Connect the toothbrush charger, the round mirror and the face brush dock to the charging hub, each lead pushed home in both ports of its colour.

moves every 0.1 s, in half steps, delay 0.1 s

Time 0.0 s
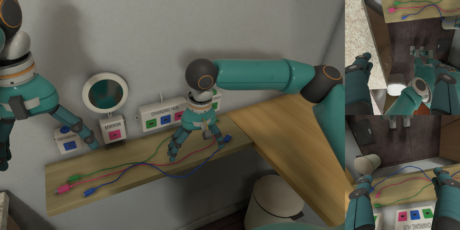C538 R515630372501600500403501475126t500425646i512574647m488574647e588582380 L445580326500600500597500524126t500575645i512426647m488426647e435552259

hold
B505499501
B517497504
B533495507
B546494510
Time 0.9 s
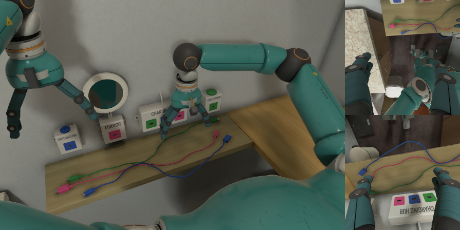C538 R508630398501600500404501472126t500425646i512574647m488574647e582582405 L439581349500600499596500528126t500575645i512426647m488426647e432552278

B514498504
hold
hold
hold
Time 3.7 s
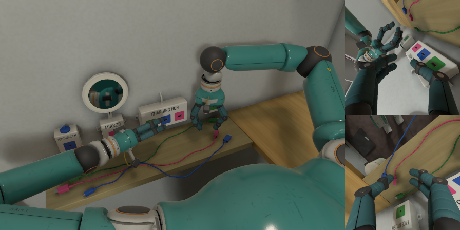C538 R528638408501600500402501521034t500471646i512522646m488522646e601585415 L488628399577507563453573549026t500524646i512481647m488481647e400601303

R525510506501516498500t500509498i500495499m500495499e524498496 L518518532412472483500t500497500
R523510505500516500500t500501501i500504501m500504501e525496494 L499516513409468491500
R523510505500518500500 L475516487411464499500t500497500i500499500m500499500
R523510505498518499500t500499501 L456514468414458503500
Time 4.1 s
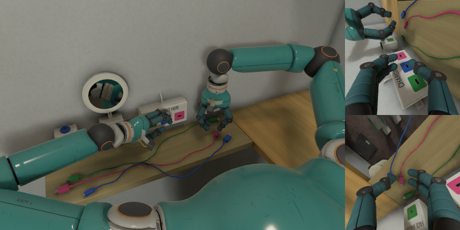C538 R533640409502600500406502534025t500477645i512520646m488520646e606585414 L491633404565542563459589482022t500521646i512482647m488482647e400603314

R524512507498516499500 L439512451418450504500
R524512507500516500500 L426512438421444506500
R525512506500516500500 L416516430426440506500
R525512506500516500500 L411520427433438506500
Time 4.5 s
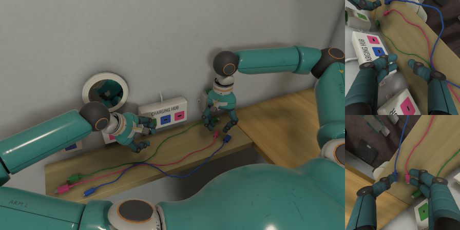C538 R539643411502600499411502545029t500476645i512522647m488522647e611586414 L477637393542578546476559423022t500520646i512481647m488481647e401595312

R522514506500516500500 L407524426439434507500
R522514506501516498500 L400526422441428513500
R523514505501514498500 L399526419446424516500
R523516505500512500500 L397526416450424521500
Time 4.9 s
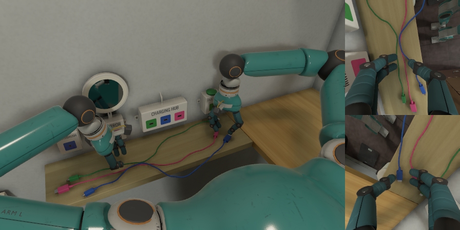C538 R544646412502600499417502556029t500476645i512522647m488522647e616587412 L456643375519596522520518404022t500520646i512481647m488481647e402591303

R516516505 L414520426460436520500
R508512502500502500500 L436512444471452517500
R503508502 L463508468483472513500
L486504489
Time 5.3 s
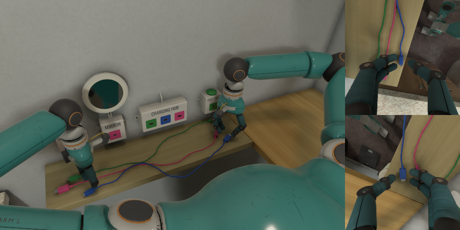C538 R547649412502600499419502559029t500476645i512522647m488522647e620589412 L439646361502600500558499419022t500520646i512481647m488481647e403588295

R500500500
hold
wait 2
R499518497 L499516502501500498500
R499534494 L497532505
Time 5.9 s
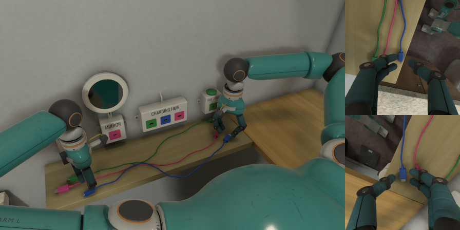C538 R547649413502600499419502559029t500476645i512522647m488522647e620589412 L438646360500600499560499420022t500520646i512481647m488481647e403588295

R499538494 L497538505
R500532500 L500536504
R501522506 L501528503
R504510509e501496498 L500518500
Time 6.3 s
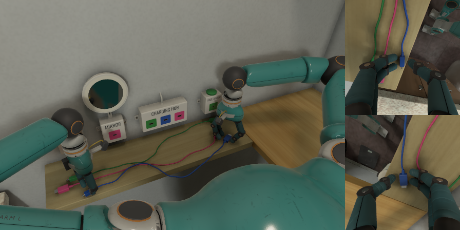C538 R547656412502600499419502559029t500476645i512523647m488523647e620592413 L438654361501600499560499420022t500520646i512481647m488481647e403589296

R503504507e501496498 L500508500
R501500503e501496498
Re500500500
hold
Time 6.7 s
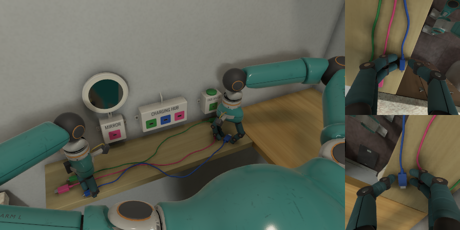C538 R547658413502600499419502559029t500476645i512522647m488522647e620592412 L438656361501600499560499420022t500520646i512481647m488481647e403590296

hold
R500502500t500504500i500496500m500496500 L498504499t500495500i500504500m500504500
R500504500t500505500i500495500m500495500 L497506498t500494500i500505500m500505500
Rt500505500i500495500m500495500 Li500505500m500505500
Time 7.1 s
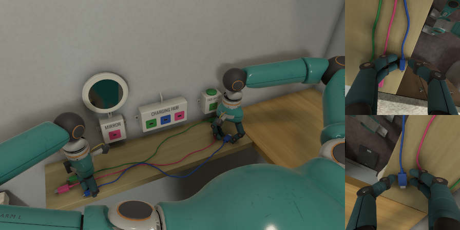C538 R547658413502600499419502559028t500477645i512522647m488522647e620592412 L438656361501600499560499420021t500519646i512482647m488482647e403590296

R500504500498502499500t500505500i500495500m500495500 Lt500494500i500505500m500505500
Rt500505500i500495500m500495500 L500504500498500499500t500494500i500505500m500505500
Rt500505500i500495500m500495500 Lt500494500i500505500m500505500
Rt500500499i500498500m500499500 L500504500t500495498i500503499m500503499
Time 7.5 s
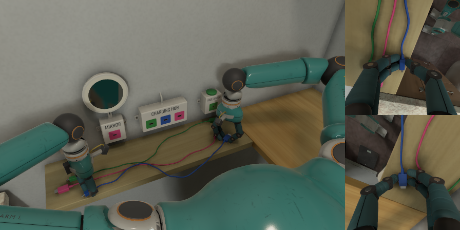C538 R547658413502600499420502560017t500483646i512517647m488517647e620592413 L438656361501600499560499420010t500514646i512487647m488487647e403590296

Rt500509496i500493497m500493497 Lt500486492i500510495m500510495
Rt500518491i500486494m500486494 Lt500477487i500517492m500517492
Rt500525487i500481491m500481491 Lt500475486i500519491m500519491
Ri500482492m500482492 Lt500477487
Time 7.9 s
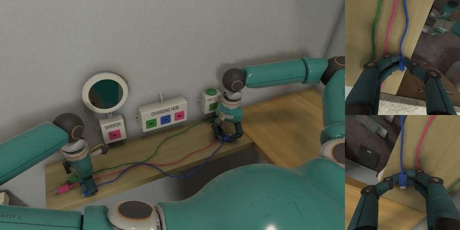C538 R547658413502600499420503560013t500485645i512515646m488515646e620592413 L437657361501600499560498420006t500511645i512488646m488488646e403590296

Rt500522489
R500500500 L500500500
R497490498500498500500 L501484503500504500500
R489478495500496500500t500519491i500486495m500483494 L500468504500514500500t500480489i500517492m500517492
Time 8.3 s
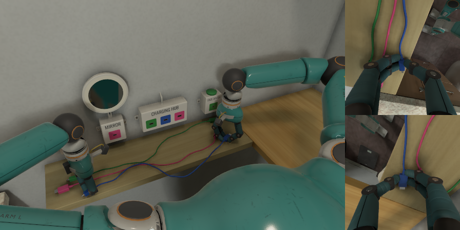C538 R547658413502600498420503560010t500487644i512513645m488516646e620592413 L438657361501600499560498420005t500510644i512488646m488488646e403590296

R472466492500486500500t500514494i500490497m500487496 L496460510501534498500t500484493i500513495m500513495
R458462488499476502500i500490496m500487495 L490462513501550498500
R449464487501468503500t500515494 L487470513500558500500t500484492
R447470486501462503500m500486495 L487476513500560500500
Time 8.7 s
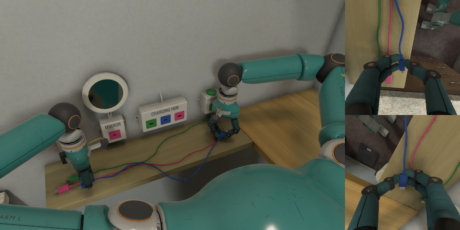C538 R541652411502600498414503551010t500487644i512513646m488516646e615590414 L437649363502600499540499408005t500510645i512488646m488488646e403589296

R447476486501460503500 L487480513500562500500
R448480489501460503500 L485482512502562501500
R450482490501460503500 L487484513502560501500
R451484488499462502500e451490503 L485486512500560500500
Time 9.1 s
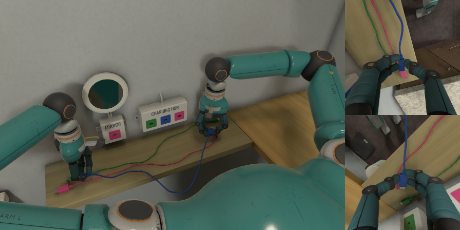C538 R529645409500600499402500521010t500487644i512513646m488516646e602589416 L433644366500600499490499401005t500510645i512488646m488488646e402590299

R450486490498462503500 L485488512500562500500
R450486493500462504500 L484488514501560498500
R450488493501460503500 L486488515501560498500e500498507
R450488493501460503500 L486490515500560500500e501496510
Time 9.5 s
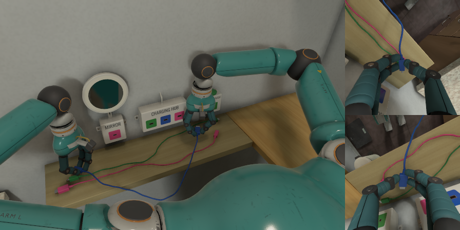C538 R519643407499600498400499495010t500487644i512513646m488516646e594588417 L430641368501600499452500412005t500510645i512488646m488488646e402591300

R449490495501462503500 L483490516502560501500
R447490495501462503500 L482490517502562501500
R444488499501462503500 L480490521500560500500
R444490503501464503500 L480492525500558500500
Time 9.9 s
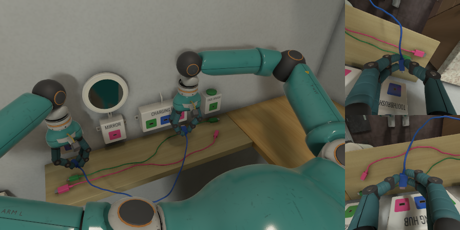C538 R508640406498600498406497467010t500487644i512513646m488516646e583589416 L427639372500600500419500442005t500510645i512488646m488488646e402590302

R457494509501474503500 L482494526500544500500
R472498511501488503500 L484496526502526501500
R488498509 L491498518502512501500
R495500504 L497498505500504500500
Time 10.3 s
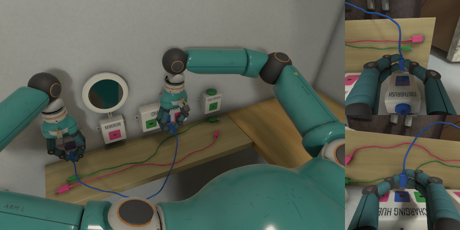C538 R498639407497600497414496449010t500487644i512513646m488516646e574590415 L423638378500600500404500471005t500510645i512488646m488488646e402592307

hold
hold
R500500500500498500500 L500500500
hold
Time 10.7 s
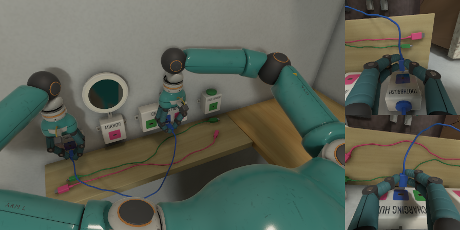C538 R498639408496600498414496449010t500487644i512513646m488516646e574590415 L423637378500600500404500473005t500510645i512488646m488488646e402592308

R500500500500500500500 L499500502
R500500504 L499500506
R499498509 L498498508
R498498511 L496498510
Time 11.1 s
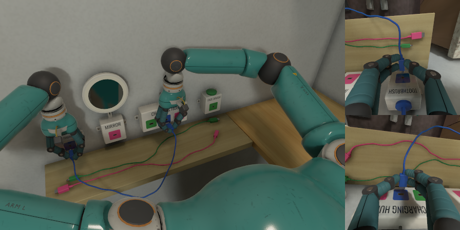C538 R498639408496600498414496449010t500487644i512513646m488516646e574590415 L422637379500600500404500473005t500510645i512488646m488488646e402592308

R496498510 L495498511
R496498510 L495500511
R498498511 L495500511
R498498511 L495500511
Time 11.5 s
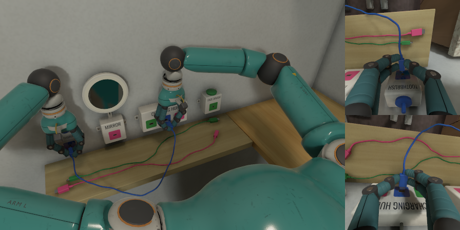C538 R497638410496600497414496449010t500487644i512513646m488516646e573590415 L421637381500600500404500473005t500510645i512488646m488488646e402593310

R496500510e497494498 L495500511
R495500511 L494500513t500483491i500515494m500515494
R494500513 L493500515t500480490i500517493m500517493
R494502513 L492502516502500501500t500478488i500519492m500519492
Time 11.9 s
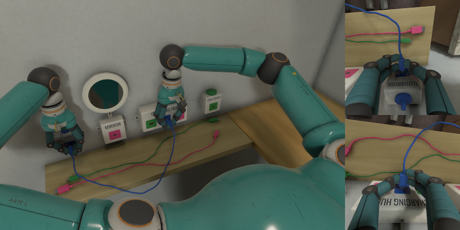C538 R497638412496600498414496448010t500487644i512513646m488516647e573589415 L421637382500600500404500473005t500510645i512488647m488488646e402593312

R493502515t500518491i500486494m500483493 L491502518t500477487i500520491m500519491
R494502517502502501500t500520490i500484494m500482493 L492502521
R493502519503502502500t500522488i500483492m500480491 L492502521503498502500
R493502524 L490504524
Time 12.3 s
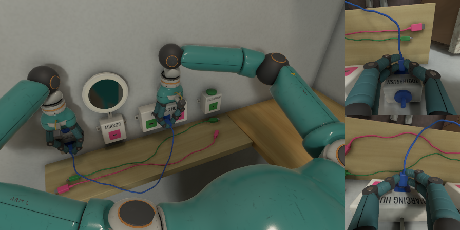C538 R496638413496600497414496448010t500487644i512513646m488516647e572590414 L420637384500600500404500473005t500510644i512487647m488488646e402594314

R490502527 L489504526
R489504529503502502500i500482493 L488504528504500500500
R490504527
R490502527503502502500
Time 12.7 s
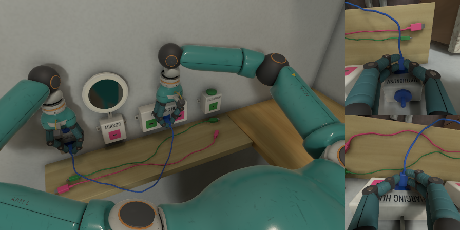C538 R496638414496600498415496448010t500487644i512513645m488516646e571590414 L420637384500600500404500474005t500510644i512487647m488488646e402594314

hold
hold
R493502519 L493504519
R497502512502502501500 L495504511503498499500
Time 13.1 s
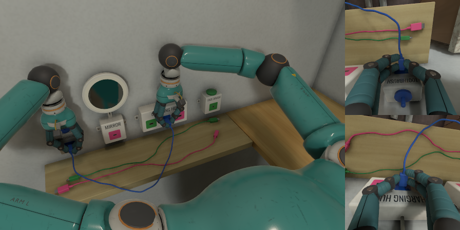C538 R496638414496600498415496448010t500487644i512513646m488516646e571590414 L420637384500600500403500474005t500510644i512487647m488488646e402594314

R500502504500502500500 L500504504500498500500
R501500498498502499500 L501504498500498500500
R501500498 L501504498
hold
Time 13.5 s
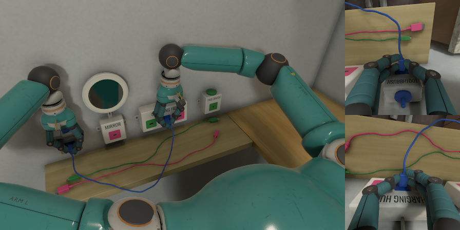C538 R496638414496600498415496448010t500487644i512513646m488516646e572590415 L420637384500600500404500473005t500510644i512488647m488488646e402593313

R503500499t500517492i500487495m500484494 L502502501
Rt500515493i500489495m500485494
Rt500516492i500488495 Lt500478488i500519491
Rt500511495i500492497m500489496 Lt500486492i500513494m500513494
Rt500500499i500500499m500497498 Lt500501498i500500498m500500498
Rt500493501i500506501m500503500 L501502498t500512501i500491500m500491500
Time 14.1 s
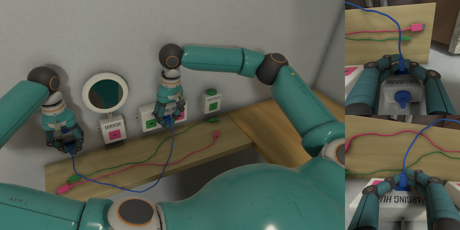C538 R496638414496600498414496449010t500487644i512513646m488516647e572590415 L420637384500600501404500473005t500510644i512488647m488488646e402593312

Rt500492501i500507501m500503500 Lt500514501i500489500m500489500
R501500498t500492501i500507501m500503500 Lt500514502i500489501m500489501
Rt500496501 Lt500506501i500495501m500495501
Ri500501500 Lt500501500i500499500
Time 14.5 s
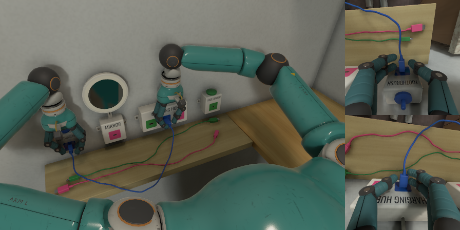C538 R496638414496600498414496449024t500479645i512520647m488520647e572590415 L421637383500600500404500473030t500524645i512478646m488477646e402593312

Rm500499500 Lm500501500
Rt500501500m500499500
R500498500 L501498498
R501488498 L501484491500496500500
R505474496500502500500 L503468480500488500500
R520462494500508500500 L501466468500466500500
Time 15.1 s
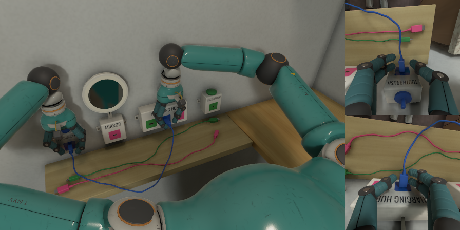C538 R496637413496600498414496448024t500479646i512520647m488520647e572590415 L421636383500600500404500472029t500524645i512477646m488477647e402593312

R534456495500514500500e532470498 L498472461500446500500
R549466500501526498500 L497484463500438500500
R558486505502534497500 L497494467500436500500
R560504509500538496500 L496502469498436499500
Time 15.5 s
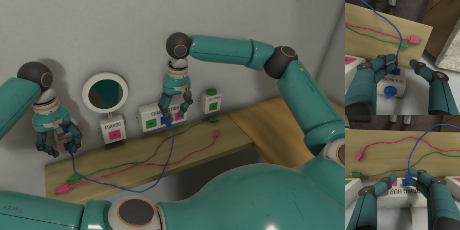C538 R503629413496600499409496459024t500479646i512520647m488520647e578584414 L420630375500600501419500441029t500524645i512477646m488477647e402590305

R560514509500540496500 L493506470498436499500
R559520511500540496500 L493508472500436500500
R556526511502540497500 L493510472500436500500
R555530513502538497500e552502499 L492514474500436500500
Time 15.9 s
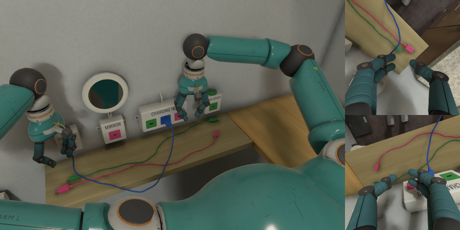C538 R516632415499600501401499487024t500479646i512520647m488520647e590584416 L419631369500600500455500411029t500524645i512477646m488477647e403588297

R555534513499538497500e553504497 L491520476500436500500
R553536514499536497500 L493522477500436500500
R551538513502534497500 L492526479500436500500
R550540514502532497500 L487538483500436500500
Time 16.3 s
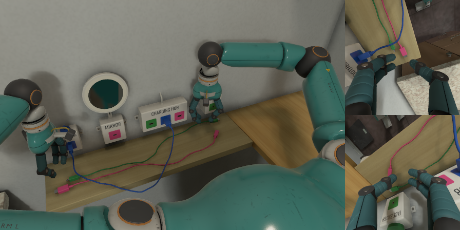C538 R528639417501600501401501515024t500479646i512520647m488520647e602586415 L418635363500600500502500400029t500524645i512477646m488477647e404587290

R547542512501530498500 L485548486500440500500
R534538509501520498500 L488550497500460500500
R519528507501510498500 L491544506500480500500
R508514502 L494526506
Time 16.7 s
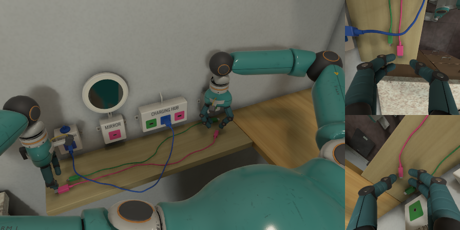C538 R538647420503600502406502535024t500479646i512520647m488520647e610589415 L415644361500600500541500409029t500524645i512477646m488477647e406586287

R502504501 L498510503
hold
L500500500
R500502500 L500502500
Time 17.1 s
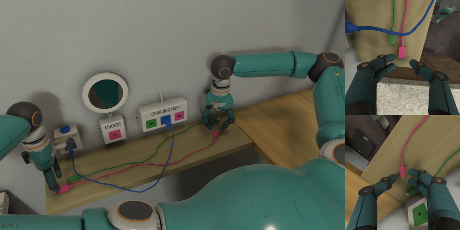C538 R539649420504600502407503536024t500479646i512520647m488520647e611590415 L414648362500600500544500410029t500524645i512477646m488477647e405586287

R500514500 L500514500
R498528499 L500528500
R499534497 L500532500
R499532497 L500530500
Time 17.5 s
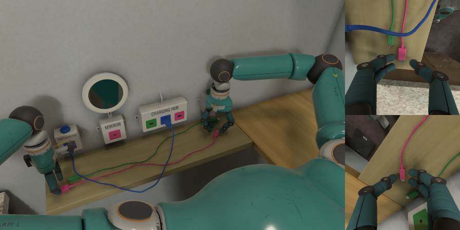C538 R538653420504600502407503536024t500479646i512520647m488520647e611592415 L414652362500600500544500410029t500524645i512477646m488477647e405586288

R500524500 L500524500
R500516500e497500501 L498516499
R500508500 L501508494e500500493
L506502487
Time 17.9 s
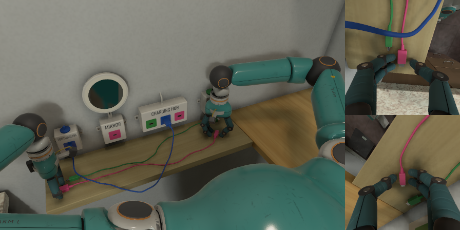C538 R538657420504600502407503536023t500479646i512520647m488520647e611594416 L414656362500600500544500410029t500524645i512477646m488477647e405586288

L512500484
L517500487
L518500494498500499500
L514500504
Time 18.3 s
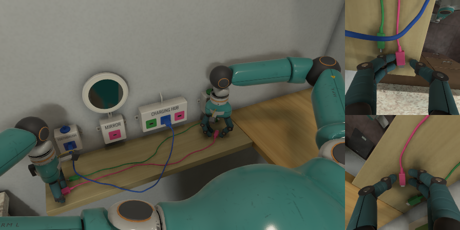C538 R538658420503600502407502536023t500479646i512520646m488520647e611594416 L417656359500600500544500410029t500524645i512477646m488477646e406586286

L512500507498500499500
L512500507498500499500
hold
Ri500500501
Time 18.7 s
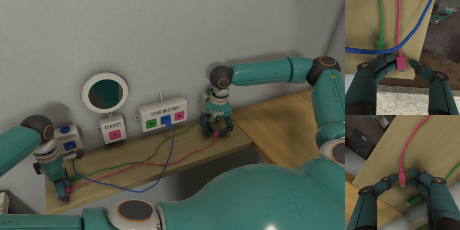C538 R538658420503600502407502536023t500479646i512520646m488520647e611594416 L420656360501600499544499410029t500524645i512477646m488477646e405587288

hold
hold
Rt500505500i500495500m500495500 L500502507500484500500t500496500i500504500m500505500
L501504510498472499500
Rt500505500i500494500m500495500 L500504507498480499500t500496500i500504500
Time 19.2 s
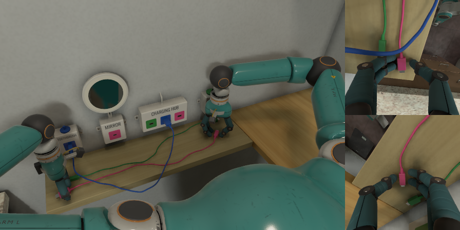C538 R538658420503600502407502536020t500481646i512519647m488518647e611594416 L420656361501600499551499414026t500522645i512479646m488480646e405587289

Rt500505500i500495500m500495500 L501504503500492500500t500496500i500504500m500504500
Rt500505500i500495500m500495500 Lt500496500i500504500m500504500
Rt500505500i500495500m500495500 L501502498t500496500i500504500m500504500
Rt500502499i500499499m500499499 Lt500496500i500504500m500504500
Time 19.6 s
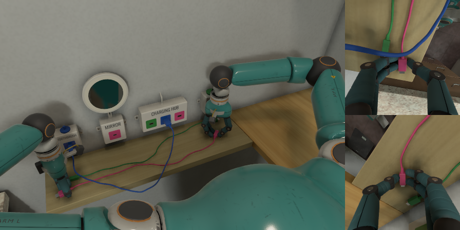C538 R538658420503600502407502536011t500486646i512514647m488513647e611594416 L420657362501600499556499417017t500518645i512484646m488483646e404588290

Rt500510495i500493497m500492496 Lt500499500i500499500m500500501
Rt500519490i500486494m500485493 Lt500490496i500507498m500507498
Rt500525486i500480491m500480491 Lt500481491i500514494m500514494
Lt500476487i500519491m500519491
Lt500478489i500519492
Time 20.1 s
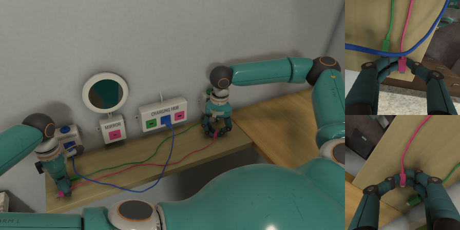C538 R538658420504600502407502536007t500488645i512513646m488512646e611594416 L420657361501600499556499417013t500515645i512485646m488485646e404588290

Rt500517492i500485494m500485494 Lt500478489m500519492
Rt500515493i500486495m500486495 L500502500
R500500500 L500498500
R499494497m500486494 L501482498
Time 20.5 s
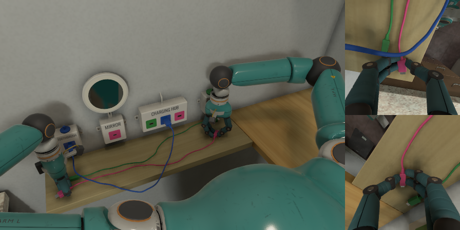C538 R538658420504600502407503536007t500488645i512513646m488512646e611594416 L420657361501600499556499417010t500513644i512488645m488485646e404587290

R500486496500498500500 L507458497
R503474495500494500500 L522432499500506500500
R506466494500490500500 L537414504500514500500
R510464495499484502500 L554412512501526498500
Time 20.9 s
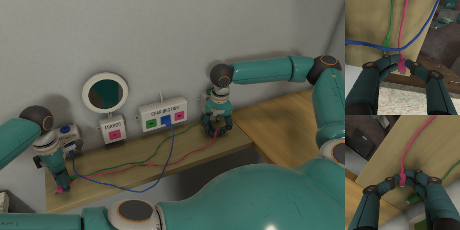C538 R539655419504600502406503534007t500488645i512513646m488512646e611593415 L422648361501600499555499416010t500513644i512488645m488485646e405587289

R512466496501480503500 L569424521501536498500
R514470497501478503500 L581438529501546498500
R514476499502478501500 L587452535503552499500
R513480501500476500500 L591464539503556499500e500508603
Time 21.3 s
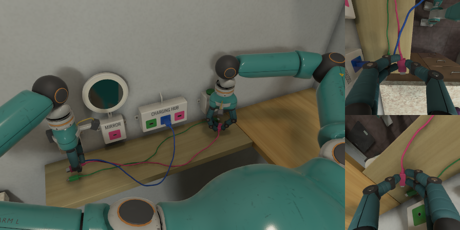C538 R541647418502600503402501521007t500488645i512513646m488512646e615590414 L436631365501600500531499405010t500513644i512488645m488485646e403588300

R513480498499476502500 L594472541502558497500e508506608
R514480499501478503500 L598478544502560497500e519504615
R513482501501478503500 L597486545503562499500e529502614
R513484501501476503500 L594492549504562498500e539506613
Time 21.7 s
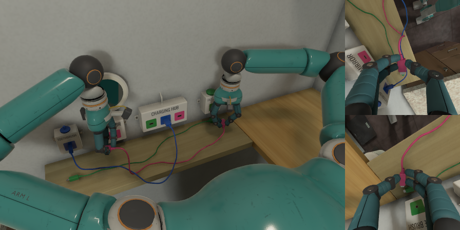C538 R544643418500600503400500504007t500488645i512513646m488512646e619589412 L456625373503600501488501401010t500513644i512488645m488485646e404590323

R513486501501476503500 L593498550504562498500e546498601
R513484501502478501500 L593502550504562498500e555492595
R513484501500478500500 L594506553504562498500e559498591
R512484503499476502500e515492491 L591512554504560498500e563506585
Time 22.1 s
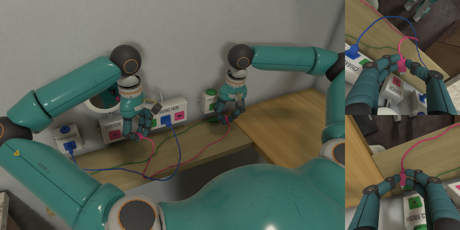C538 R547639418498600504401498486007t500488645i512513646m488512646e622588410 L477624384504600502444504417010t500513644i512488645m488485646e414589346

R512484503501476503500 L588518556504558498500e564504575
R512480503501478503500 L585520560504556498500e566496564
R515482502502478501500 L581526564503554499500e568504561
R515480507502478501500 L571534567504548500500
